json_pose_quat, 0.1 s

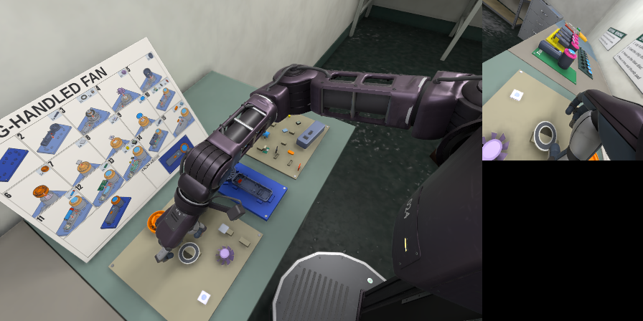R 464 132 51, 0 0 -100, 41 91 0, 32, tips 13 8 92, 13 70 92, 5 37 62, -8 33 56, -18 33 50. Base. Camera 278 238 561, 27 -55 -79, -91 -42 -2
{"arm": {"position": [0.464, 0.132, 0.051], "rotation": [0.001, -0.210, -0.978, 0.000], "gripper": 0.032, "thumb": [0.013, 0.008, 0.092], "index": [0.013, 0.070, 0.092], "middle": [0.005, 0.037, 0.062], "ring": [-0.008, 0.033, 0.056], "little": [-0.018, 0.033, 0.050]}, "base": [0.000, 0.000, 0.000]}

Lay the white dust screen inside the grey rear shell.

{"arm": {"position": [0.465, 0.131, 0.020], "gripper": 0.033, "index": [0.012, 0.070, 0.092], "middle": [0.005, 0.037, 0.063], "ring": [-0.008, 0.034, 0.056], "little": [-0.018, 0.033, 0.051]}}
